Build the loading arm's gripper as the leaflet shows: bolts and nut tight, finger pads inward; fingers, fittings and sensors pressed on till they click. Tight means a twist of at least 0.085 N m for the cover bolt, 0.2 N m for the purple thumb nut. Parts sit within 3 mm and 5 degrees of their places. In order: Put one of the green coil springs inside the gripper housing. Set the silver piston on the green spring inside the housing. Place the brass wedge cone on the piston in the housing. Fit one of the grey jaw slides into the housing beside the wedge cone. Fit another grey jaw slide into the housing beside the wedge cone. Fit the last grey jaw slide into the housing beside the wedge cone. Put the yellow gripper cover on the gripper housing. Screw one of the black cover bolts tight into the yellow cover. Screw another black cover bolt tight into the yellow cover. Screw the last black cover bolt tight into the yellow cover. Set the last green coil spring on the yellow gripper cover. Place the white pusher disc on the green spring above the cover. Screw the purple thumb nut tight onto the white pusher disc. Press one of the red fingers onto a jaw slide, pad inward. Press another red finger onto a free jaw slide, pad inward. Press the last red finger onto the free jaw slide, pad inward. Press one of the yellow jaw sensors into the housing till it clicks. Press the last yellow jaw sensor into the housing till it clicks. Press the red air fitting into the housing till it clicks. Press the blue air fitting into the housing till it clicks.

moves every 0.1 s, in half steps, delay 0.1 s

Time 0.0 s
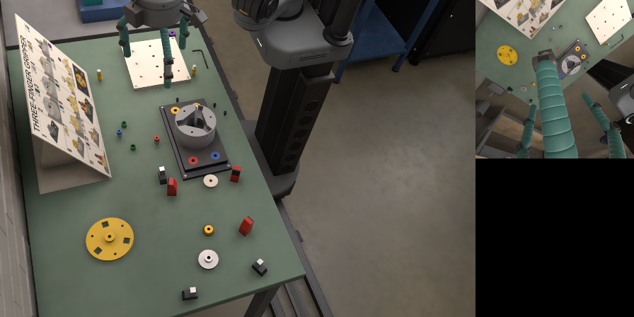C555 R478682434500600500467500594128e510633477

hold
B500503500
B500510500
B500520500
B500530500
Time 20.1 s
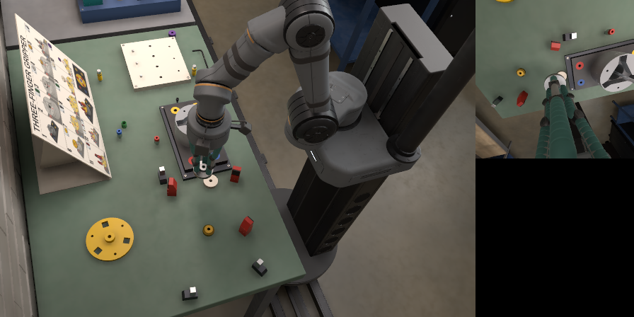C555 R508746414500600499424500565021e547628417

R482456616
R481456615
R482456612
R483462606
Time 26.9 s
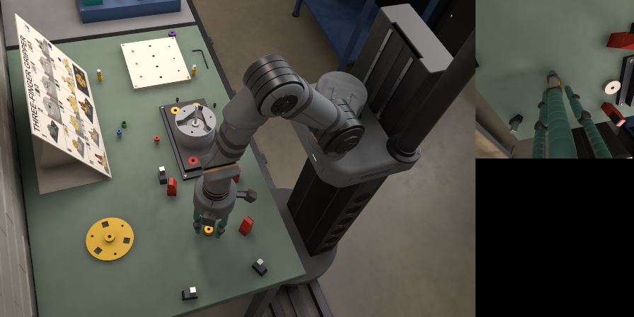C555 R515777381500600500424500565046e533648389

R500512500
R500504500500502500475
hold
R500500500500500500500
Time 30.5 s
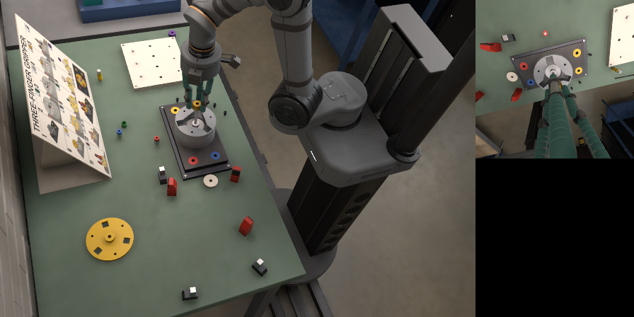C555 R501744458500600500424500565029e539629438

R502558499
R503566501
R503562501
R503546501
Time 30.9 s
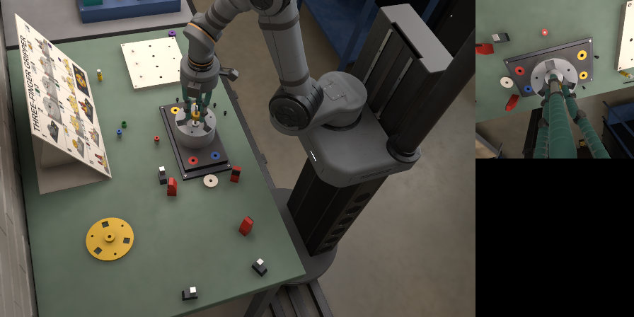C555 R501757458500600500424500565029e530634443

R503528501
R503514501
hold
hold
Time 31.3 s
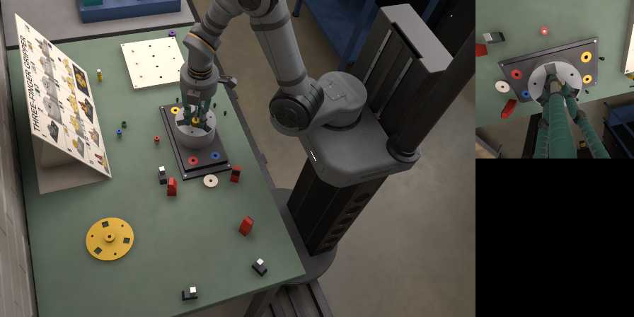C555 R501761458500600500424500565029e527636444

R503502501500500500515
R503502501500500500506
hold
hold
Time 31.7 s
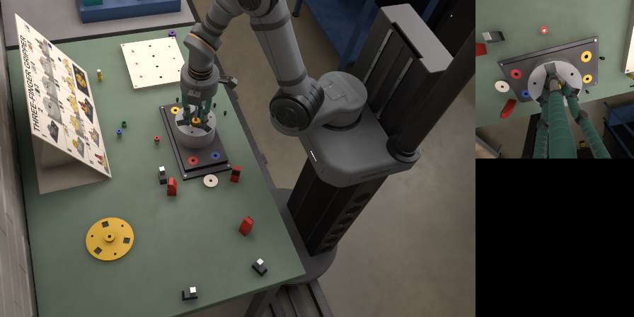C555 R501761459500600500424500565036e527636444

R500496500
R500482500
R500466500
R500442500
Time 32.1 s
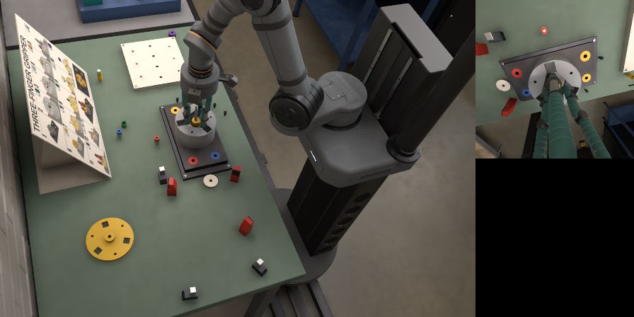C555 R501758459500600500424500565036e528635444

R500422500
R501414497
R504420491499502498497
R513446468499510498497
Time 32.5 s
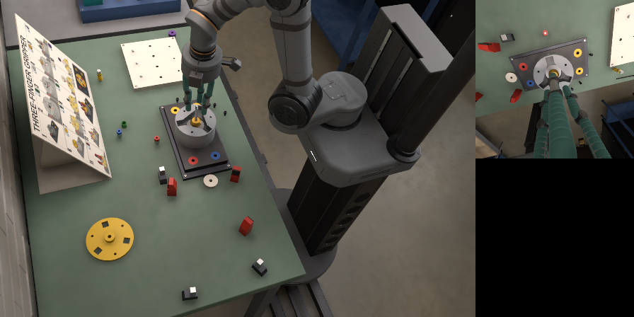C555 R502742458499600500424499565036e539629438

R525476445499518498500
R538504416499526498500
R546522399500532500500
R550530390500534500500e540502436
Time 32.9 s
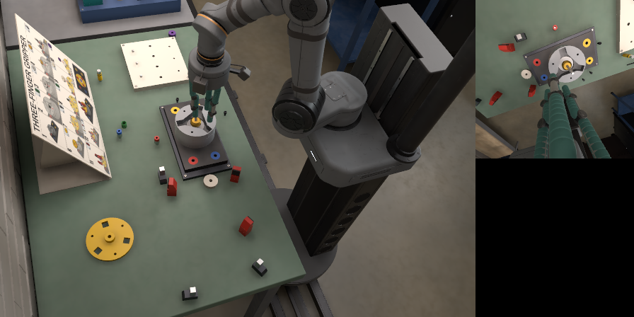C555 R508738444500600500435500576033e549627430

R552530389499534498500e538506432
R553530388499536498500e540510438
R553528390500534500500e539510445
R553530390500534500500e538512447
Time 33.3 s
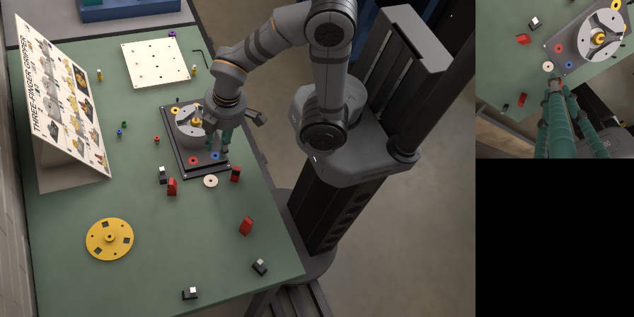C555 R519745420500600500457500590033e557628416

R552530389500536500500e530512449
R552530389500536500500e525512449
R550530387497534499500
R552528389497534499500
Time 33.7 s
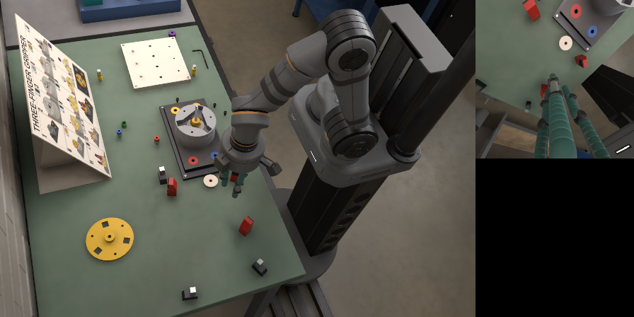C555 R529752397500600501482499598033e564631404

R552530389498536501500
R553530388498536501500
R552530389496534500500
R545530402496530500500
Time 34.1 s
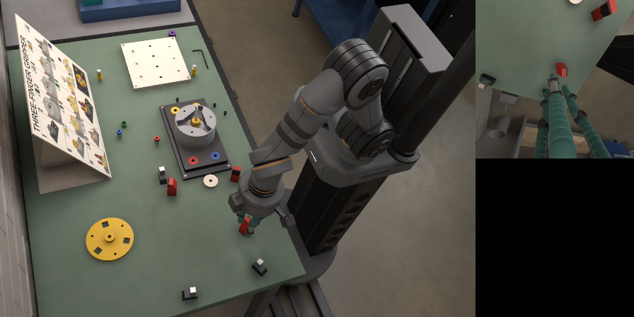C555 R541759370500600501511499599033e569637388

R536530421497524499500
R520532452497514499500
R506530480497506499500
R500518496
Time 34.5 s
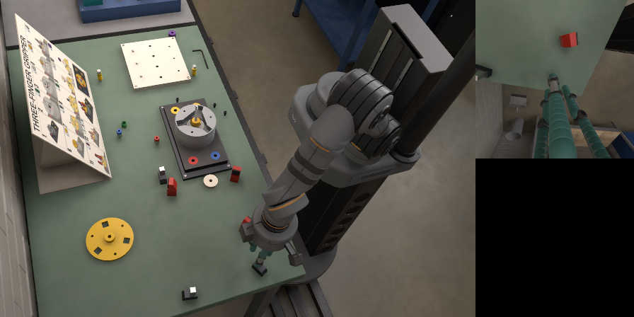C555 R547766358500600501523499597033e569642379

R497506499
R500502500498500501500
hold
hold
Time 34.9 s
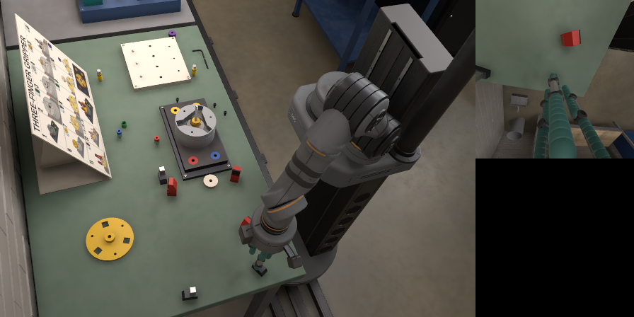C555 R547767358500600500524500597033e569643378

hold
R497512502500502500500
R497526502500504500500
R498534501
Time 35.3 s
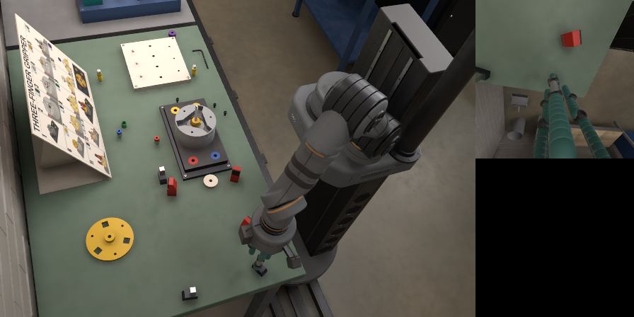C555 R546769359500600500525500597033e568643378

R500530500
R500518500
R500506500500500500477
hold
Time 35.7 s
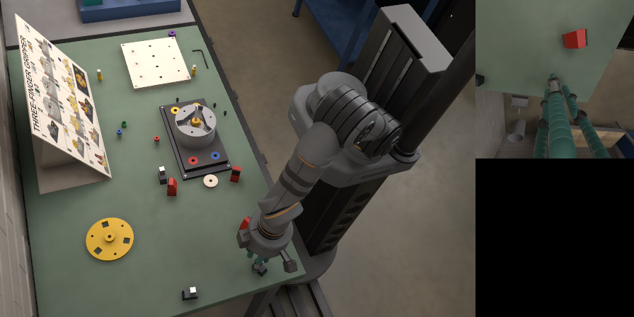C555 R546774359500600500525500597032e565647375

R500500500
hold
hold
hold
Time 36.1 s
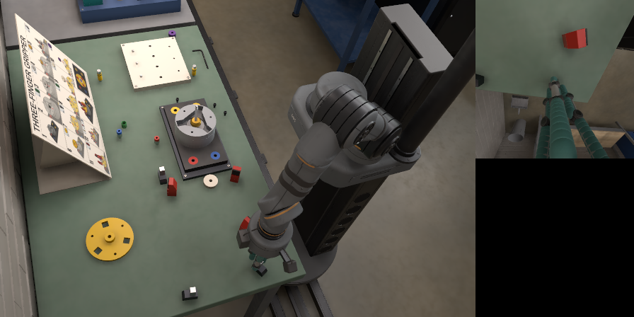C555 R546774359500600500525500597018e565647375

R500498500
R500484500
R498464504
R491438520500504500500
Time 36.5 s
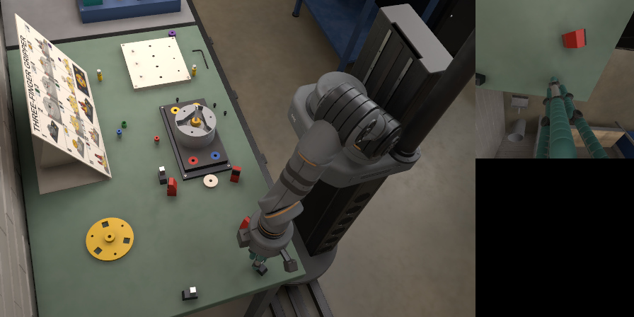C555 R546770359500600500525500597017e566645377

R483422541500510500500
R471430572500518500500
R462448598500524500500
R457462610502528499500e497474568
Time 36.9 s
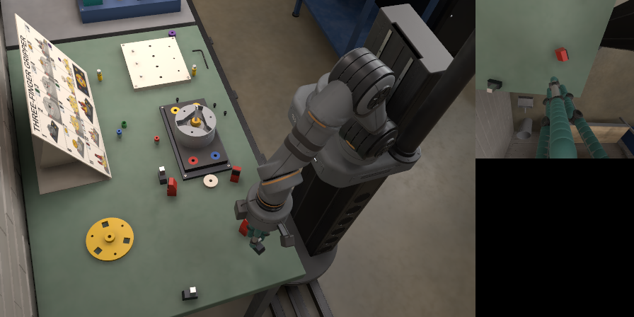C555 R542757370499600499534501594017e570636387

R457466613503528498500e495480561
R457468613503528498500e494486555
R455470614503528501500e492486552
R455468614503528501500
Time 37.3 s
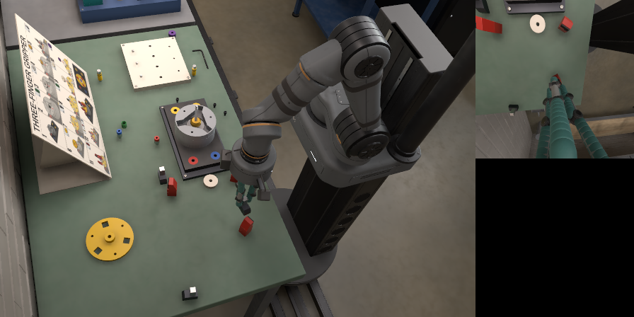C555 R531749397500600499555501583017e569630404

R455468614502528499500
R453468615502528499500
R455470614503528501500
R455470614503528501500
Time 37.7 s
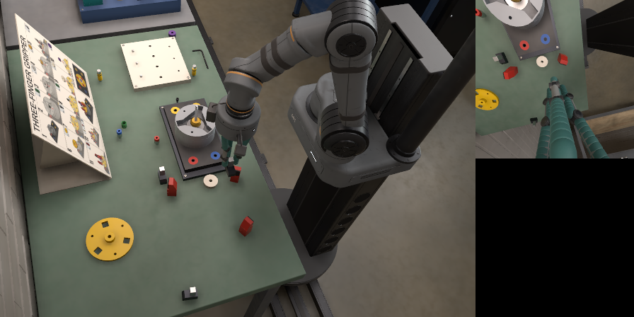C555 R523743418500600499569501572017e566629411

R455468614502528499500
R454468617502528499500
R455470614502528499500
R455470614503528501500
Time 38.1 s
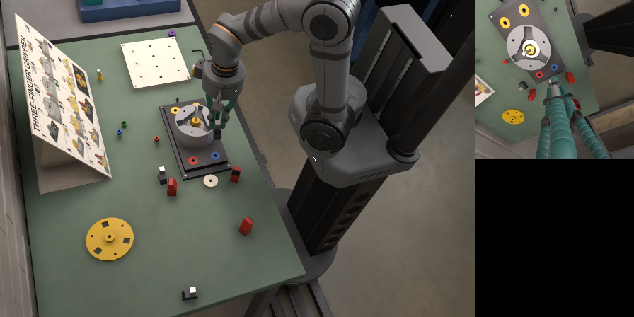C555 R513735446501600499584500554017e556629423

R457474610501528502500
R461494601501526502500
R468522583501520502500
R480558555501514502500
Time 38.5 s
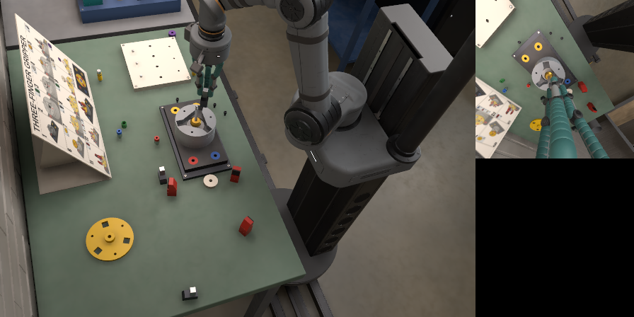C555 R505734467501600499593500537017e545632436

R489580528
R496572509503502501500
R500548500
R501522497501500502500
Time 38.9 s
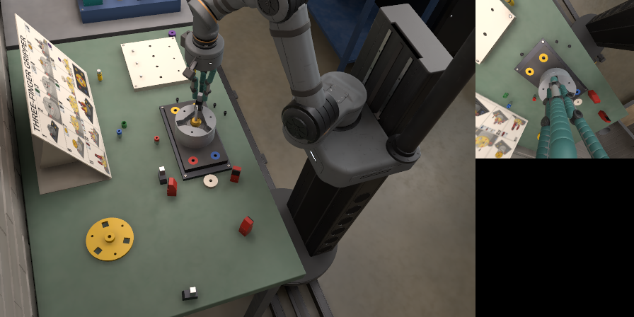C555 R503749472501600500594499534017e537637442

hold
hold
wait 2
R501506497
R501514497500502500500
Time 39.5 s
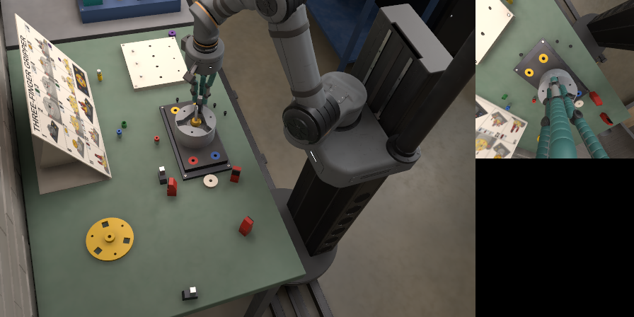C555 R503749471500600500594500534017e537637442

R501520497
R500522500
R500524500
R500522500
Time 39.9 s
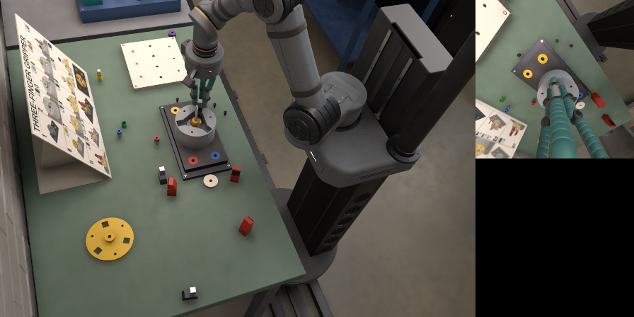C555 R503754471500600500594500533017e536639444

R500514500
hold
hold
R500502500502500499514e506508494
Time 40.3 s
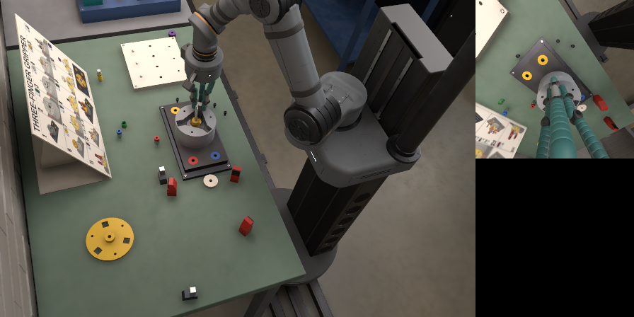C555 R503756471500600500594500533017e534640445

R500502500502500499508e506512494
R502502499500500500500
hold
R498498501
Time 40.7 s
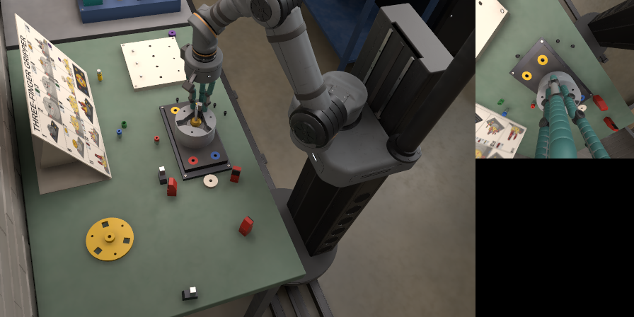C555 R504757471500600500594500533025e535642444

R498482501
R500460500
R501428495
R501406486500498500508
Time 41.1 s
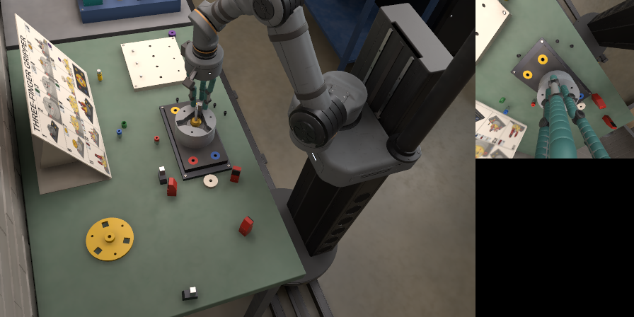C555 R503753471500600500594500533025e537639443

R499416456499496498500
R502448423499494498500
R504484395499492498500
R503512379499492498500
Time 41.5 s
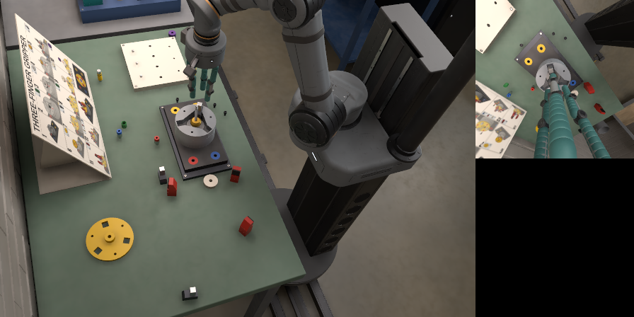C555 R504736459500600501593500536033e547632429

R503526371499490498500
R505528370500490500500
R505528370498490501500
R504528373498490501500
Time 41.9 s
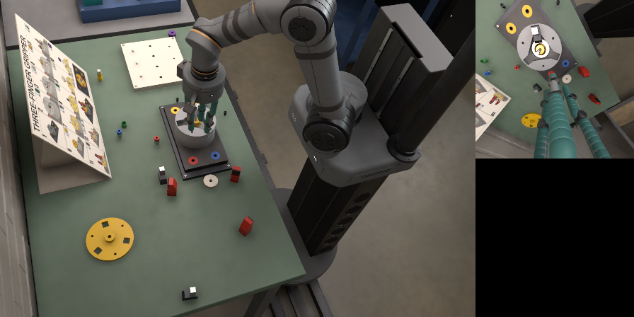C555 R504740435501600501591499542033e549632420

R503528371497490499500
R503528371498490501500
R504528373498492501500e499524442
R504528373498490501500e500528439
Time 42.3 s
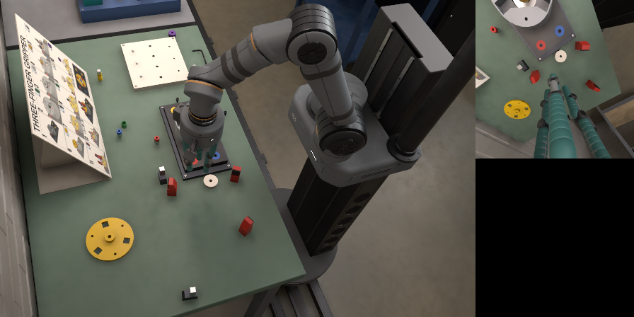C555 R505746408501600501587499548033e549634408

R503528371498490501500
R503528374498490501500
R504528373496490500500
R504528373496490500500
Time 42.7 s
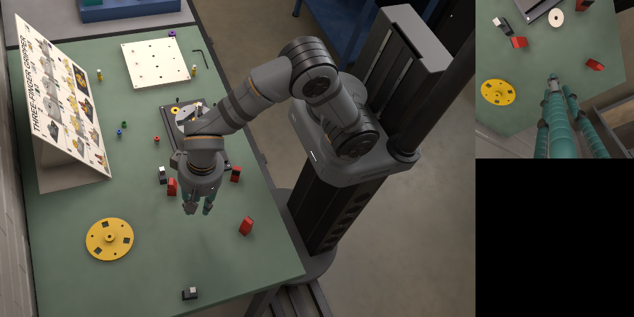C555 R505753380501600502584499554033e547641394

R503528371497490502500
R502528377498492501500
R502528389498492501500
R500530408497492502500
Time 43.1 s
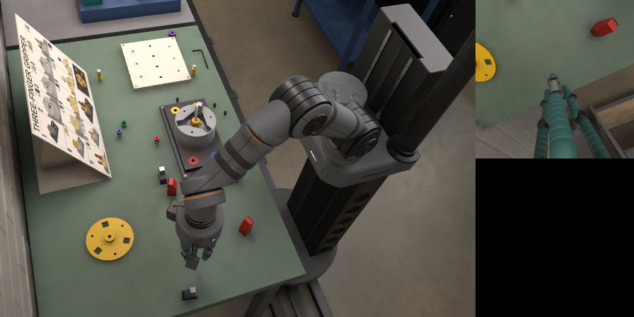C555 R506760350501600502580498561033e544653375

R498532443
R496532479
R495522496
hold
